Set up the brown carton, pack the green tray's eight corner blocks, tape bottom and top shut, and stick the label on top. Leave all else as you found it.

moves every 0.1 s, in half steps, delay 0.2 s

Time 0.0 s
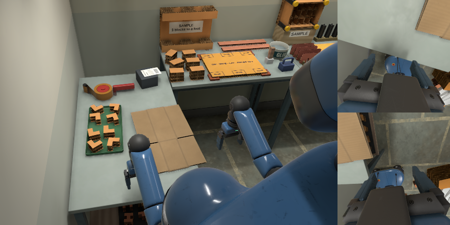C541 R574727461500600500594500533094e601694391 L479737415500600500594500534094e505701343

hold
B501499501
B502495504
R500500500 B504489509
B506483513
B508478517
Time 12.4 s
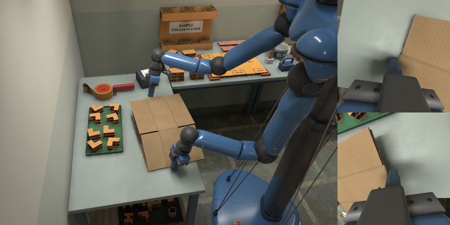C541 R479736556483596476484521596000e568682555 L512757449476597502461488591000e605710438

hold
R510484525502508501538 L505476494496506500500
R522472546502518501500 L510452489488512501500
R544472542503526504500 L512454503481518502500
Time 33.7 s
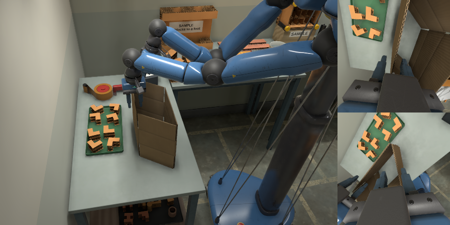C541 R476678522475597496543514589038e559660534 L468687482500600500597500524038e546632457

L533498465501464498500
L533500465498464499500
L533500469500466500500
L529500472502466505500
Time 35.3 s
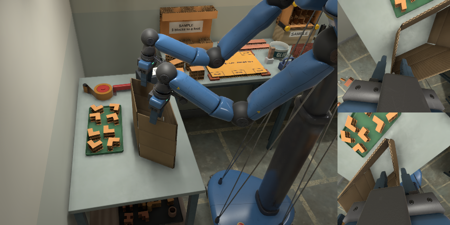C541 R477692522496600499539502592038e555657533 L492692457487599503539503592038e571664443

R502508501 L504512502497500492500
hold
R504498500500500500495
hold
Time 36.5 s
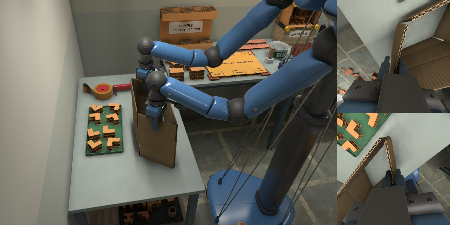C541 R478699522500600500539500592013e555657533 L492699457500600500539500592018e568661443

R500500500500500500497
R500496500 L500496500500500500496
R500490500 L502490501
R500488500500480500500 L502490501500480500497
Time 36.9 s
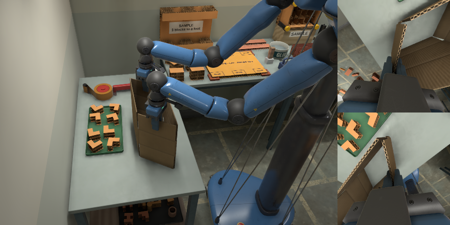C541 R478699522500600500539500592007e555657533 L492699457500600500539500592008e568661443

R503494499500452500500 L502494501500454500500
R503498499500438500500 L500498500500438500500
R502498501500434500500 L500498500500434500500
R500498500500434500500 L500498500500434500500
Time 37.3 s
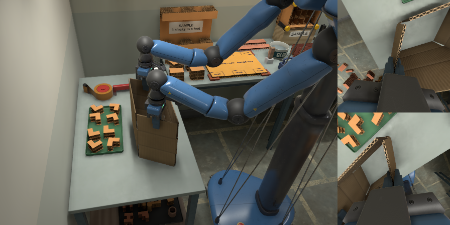C541 R478698522500600500516500599007e555657533 L493698457500600500517500599007e568661443

R500498500500434500500 L501498498500434500500
R500498500500434500500 L501500498500434500500
R502498501500434500500 L501500498500434500500
R502500501500434500500 L501498498500434500500
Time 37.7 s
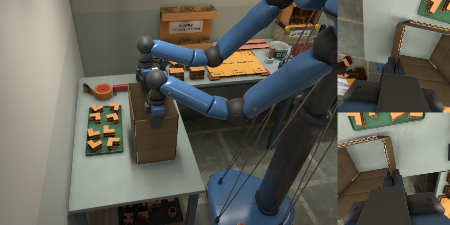C541 R477697522500600500467500594007e555656533 L492697457500600500467500594007e568661443

R501500503500434500500 L501498498500434500500
R501498503500434500500 L503500499498434499500
R501498503501434503500 L503500499498434499500
R499498502501432503500 L501500498498434499500
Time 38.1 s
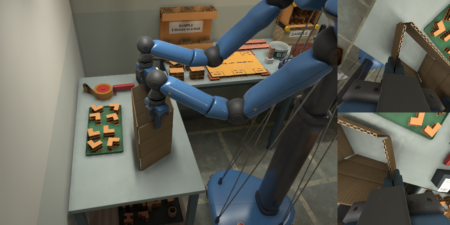C541 R478698521501600500425501566007e555656533 L492697457499600501425499566007e568661443

R501500503500432500500 L500500496500432500500
R505500504500432500497 L499498493500430500497
R506502505500430500497 L497498492500428500497
R506502505501448498500 L495496493500446500495
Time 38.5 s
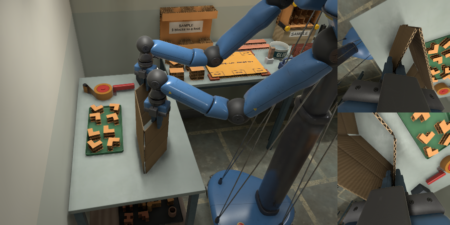C541 R477697521500600500403500524014e554656532 L493698458500600500403500524014e569662444

R507502504499472497495 L495496493500472500495
R509502504499504497500 L493496492501504503495
R507502504498536499495 L495498493501536503500
R505500503498554499500 L497498496501554503500
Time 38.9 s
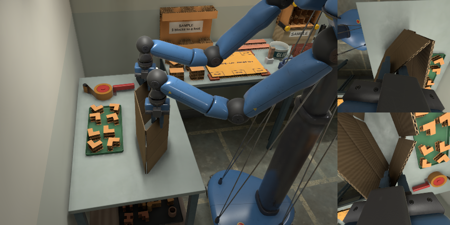C541 R477697521499600500400499500021e555656532 L493698458501600499400501501020e568661444

R504498502498562499495 L498498499502560501495
R502498501500564500500 L500498500500562500500
R500500500500564500500 L500498500500564500495
R501500498500564500495 L500500500500564500500
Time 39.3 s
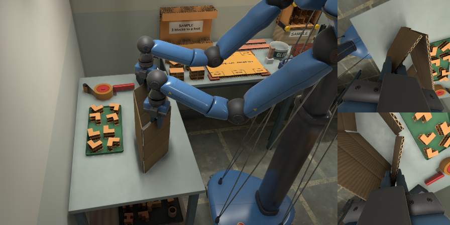C541 R478697522500600500409500542016e555657533 L493697457500600500409500542015e568661443

R500500500500564500496 L500500500500562500497
R500498500500564500500 L502498501500564500500
R502498501500564500497 L502498501500564500497
R500498518500556500500 L496498518500556500500
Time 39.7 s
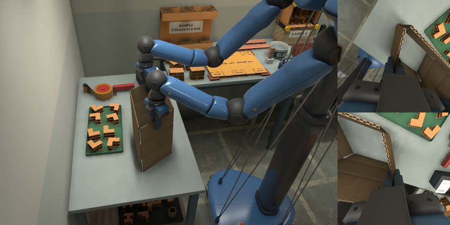C541 R477698522500600500441500581008e555657533 L492698457500600500440500580008e568661443

R495500542500544500500 L488500539500544500500
R494504539500526500500 L489502537500526500500
R497510519500510500530 L496508518500510500531
R500510504500502500500
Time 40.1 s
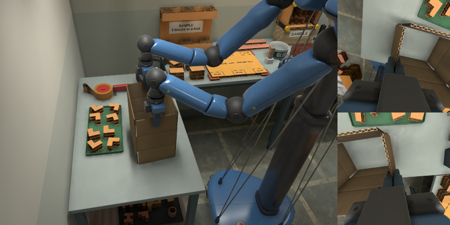C541 R477698527500600500476500597007e554656535 L491698462500600500476500597007e566659446

L498506499
L498504499
hold
hold
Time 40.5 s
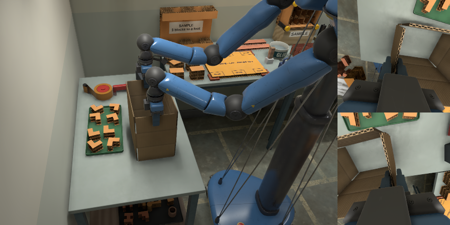C541 R477699528500600500478500598031e554657536 L491699463500600500478500598031e566659446

R503498499
hold
hold
hold
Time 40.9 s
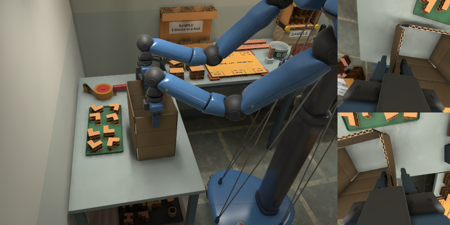C541 R477699528500600500478500597037e555657536 L491699464500600500478500597038e566659446

hold
R492494489500500500540 L497466501503500512500
R484486479500498500540 L495432502506502525495
R482482473500498500540 L495426497506506528500
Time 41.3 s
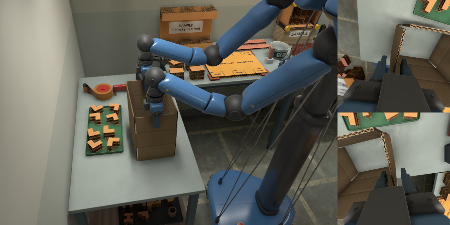C541 R476699528500600500478500597037e554656535 L490698463499600500477499597038e567660446

R484484474500498500540 L495438491506510525500
R483484476500498500536 L498464486506520516500
R481484475500498500500 L497488483504530511495
R479486474500498500500 L496498485504528515500
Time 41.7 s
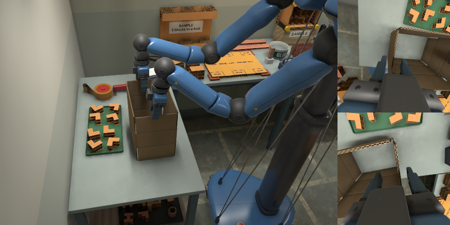C541 R472696522500600500476500597080e549651532 L489683462479598506485491598033e571663444

R482486478 L495498487507524521495
R491490487 L497498488506526523500
L499496484506526521495
L502496483505528518500
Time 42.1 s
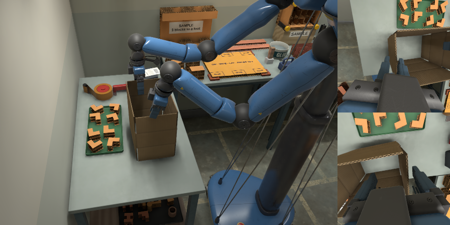C541 R468693517500600500475500597094e546647530 L488683459469594515507486599023e577667440

L502498483505530518495
L499500484505532518500
L499502484505532518496
L498504486505530518500
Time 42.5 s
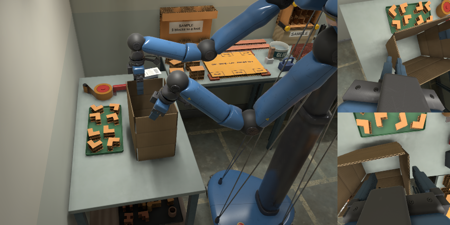C541 R468692517500600500475500597094e546647530 L489682455461588526531486594013e582670435

L500506487503530517497
L503508490503530517500
L503512490506530516500
L503514490506530516500
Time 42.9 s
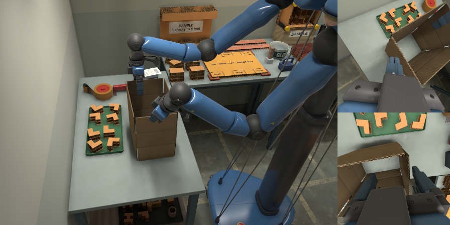C541 R468692517500600500475500597094e546647530 L488683452457582539555489583000e585672432

L502514492503530517500
L501516494503530517500
L501518498504530515500
L498538513503522512500
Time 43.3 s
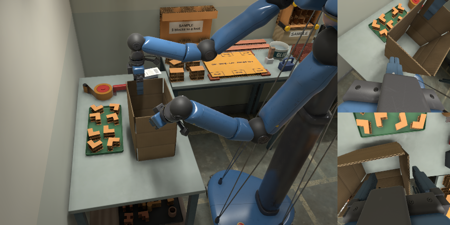C541 R468692517500600500475500597094e546647530 L489687450458575551573495568000e587672429

L494556526501512507500
L497540521
L498512508
hold
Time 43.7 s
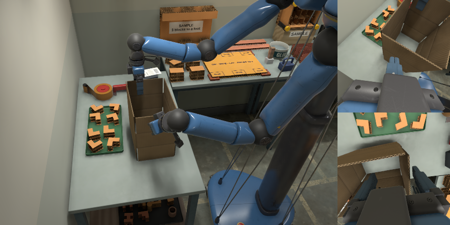C541 R468692517500600500475500597094e546647530 L488696454460571559583500556000e588673429

hold
hold
hold
R503496484 L496492522
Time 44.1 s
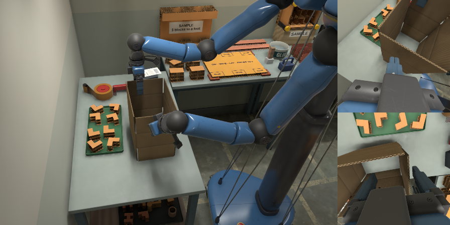C541 R468692517500600500475500597094e546647530 L488696454460571558582500557000e588673429

R509494469 L489488546
R510496461 L485498557
R512502457 L487512558
R513508455500498500500 L488526552
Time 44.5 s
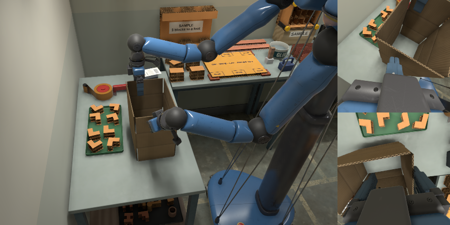C541 R469692513500600500475500597094e547648527 L486695460460571558582500557000e587672432

R514516453 L489536546
R512524452 L492542534
R512530452 L495542520
R510538456 L498538508
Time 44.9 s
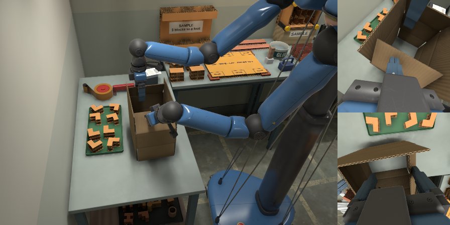C541 R472694503500600501475499597094e548648523 L483700471460571558582500557000e585672435

R510544462 L502532501
R508548470 L502524496
R506552478 L502516496
R503550488 L503510495
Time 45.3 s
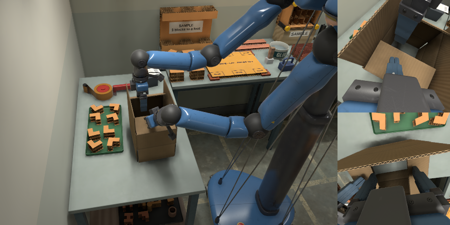C541 R474702495500600501474499597094e550649519 L483706473460570558582500557000e586672435

R501544494 L504500493
R499526497 L504464487
R501510498 L505418485
L508398484
